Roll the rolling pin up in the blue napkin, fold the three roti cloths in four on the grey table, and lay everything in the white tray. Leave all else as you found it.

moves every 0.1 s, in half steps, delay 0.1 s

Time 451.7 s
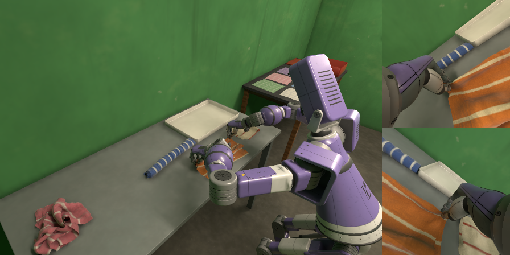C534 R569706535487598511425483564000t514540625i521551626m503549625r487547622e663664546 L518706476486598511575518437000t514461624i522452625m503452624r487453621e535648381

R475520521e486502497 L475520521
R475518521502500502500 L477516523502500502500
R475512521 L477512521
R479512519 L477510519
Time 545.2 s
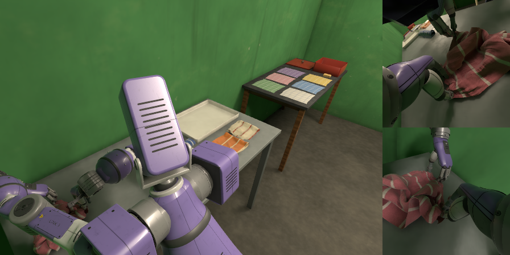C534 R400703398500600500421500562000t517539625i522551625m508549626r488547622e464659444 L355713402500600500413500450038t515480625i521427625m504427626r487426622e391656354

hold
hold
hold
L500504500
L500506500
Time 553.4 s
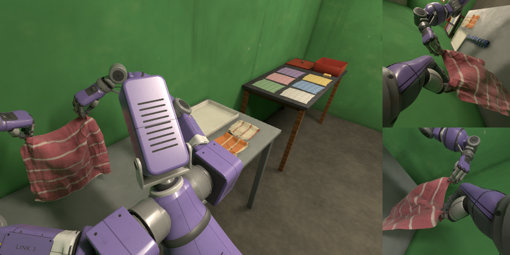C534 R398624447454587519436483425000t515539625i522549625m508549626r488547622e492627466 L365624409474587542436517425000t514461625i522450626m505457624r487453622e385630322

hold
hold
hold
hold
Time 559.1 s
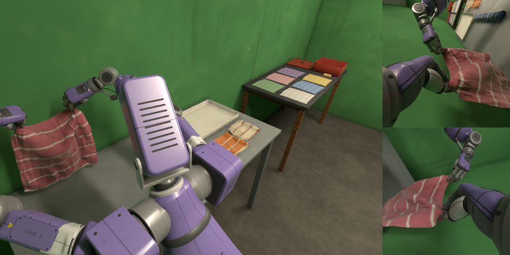C534 R379626463443576531437483425000t515539625i522549625m508549626r488547622e483629461 L346627424461577551437517425000t514460625i523450626m505457623r487453622e386630335

R529526473494498492500 L529526473494502494500
R533524473492498492500 L533524471494502492500
R533522471492498492500 L533524471492502492500
R533522471494498492500e529506515 L533522471492502492500
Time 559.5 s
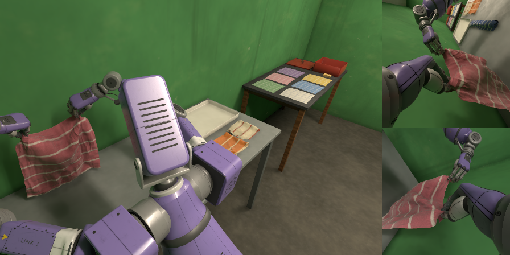C534 R385632458447580527436483425000t515539625i522549625m508549626r488547622e488633465 L352632419465580548437518425000t514460625i523450626m505457623r487453622e385635327

R533520471494498492500 L533520471492502492500
R535518471492498492500 L533520469494502492500e499510462
R535518469492496492500 L535518469494502492500e502508460
R535520471492498492500 L535520469492502492500e501510466
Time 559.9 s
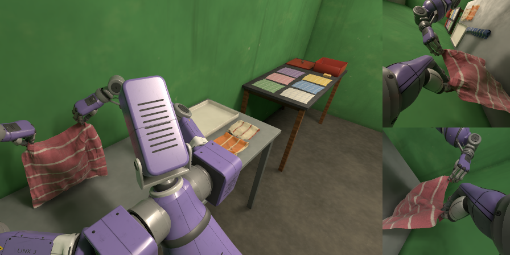C534 R392636452451584523436483425000t515539625i522549625m508549626r488547622e493634468 L359636413470584545437517425000t514460625i523450626m505457623r487453622e384637320

R533520471494498494500 L533520471492504492500e501506472
R533522471492498492500 L533520471492502492500
R533518471492498492500 L533516471494502492500
R535520469492498492500 L535518469492502492500
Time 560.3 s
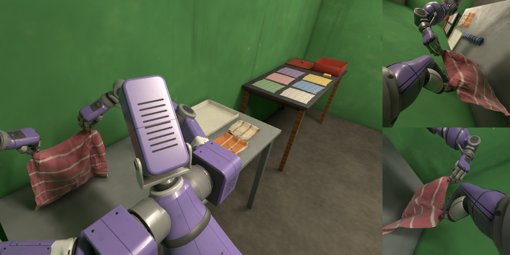C534 R400640446455587518436483425000t515539625i522549625m508549626r488547622e498636470 L367640407475588541436517425000t514460625i523450626m505457623r487453622e385639313

R535518469492498492500 L533518469492502492500
R535518469492496492500 L535520469492502490500
R533520471492498492500 L533520471492502492500
R531522471492498492500 L533520471492502492500
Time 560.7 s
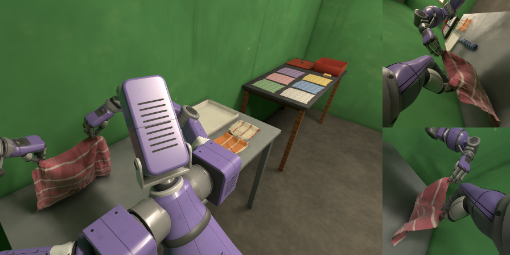C534 R407645440460591513436483425000t515539625i522549625m508549626r488547622e502639472 L374644401481591537437517425000t514460625i523450626m505457623r487453622e386641307

R533522471492498492500 L533522471494502492500
R533520471494498492500 L533522471494502492500
R533522471494498492500 L535522471494502492500
R533522471494498492500 L533520471492502494500
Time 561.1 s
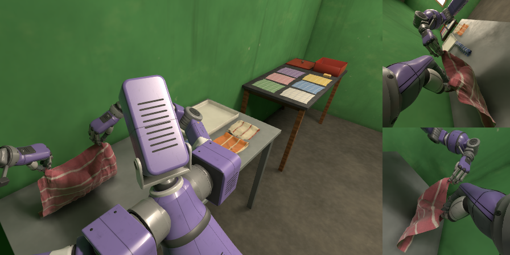C534 R414649434465593508436483425000t515539625i522549625m508549626r488547622e506641473 L381649395486593533437518425000t514460625i523450626m505457623r487453622e387643301

R533522471494498492500 L533522471492502494500
R533524471496498492500e522506505 L533524471492502494500
R533526471496498492500e524502505 L533526471494502494500
R531526471494498494500 L531526471494502494500
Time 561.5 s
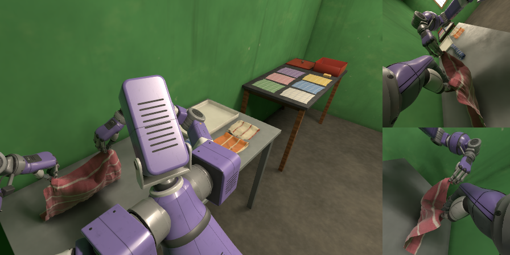C534 R421654428470595505436484425000t515539625i522549625m508549626r488547622e510643474 L389653389491595529437517424000t514460625i522450626m505457623r487453622e389644295

R529528473494498492500 L531528473492502494500e513496468
R529532475496498492500 L529530475492502496500e513496470
R527534477496498492500 L527534477494502496500
R525538479496500494500 L527538477494502494500
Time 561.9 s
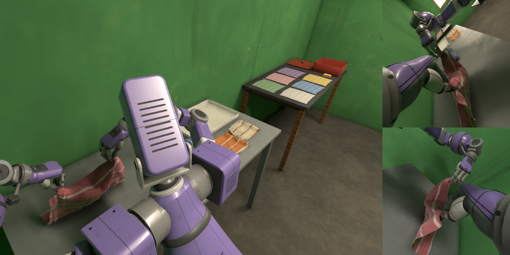C534 R428660422475597502436485424000t515539625i522549625m508549626r488547622e513644474 L395659383495597524436515424000t514460625i522450626m505457623r487453622e392644289

R523540479496500492500 L525540481492502494500
R519542483496498492500 L519542485492502496500
R515544487496498492500 L514544489492502496500
R508542492496498492500 L508542490494500496500
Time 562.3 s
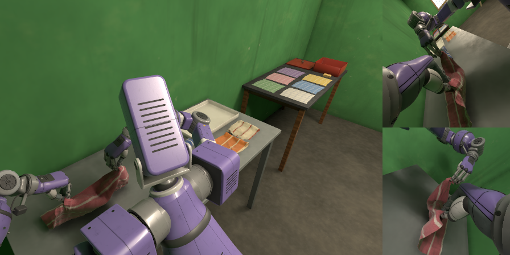C534 R433668418480598499436486424000t515539625i522549625m508549626r488547622e516648474 L400668379498598520436514425000t514460625i522450626m505457623r487453622e394646284

R506540494496498494500 L506540494494500496500
R504532496496500494500 L504532496494500498500
R502522498498500496500 L504520500496502498500
L502510500
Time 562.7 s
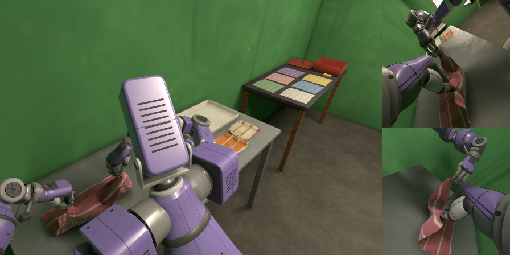C534 R435676417485599497436487424000t515539625i522549625m508549626r488547622e517651474 L402675377501599516436513424000t514460625i522450626m505457623r487453622e395647283

hold
R500500500
hold
hold
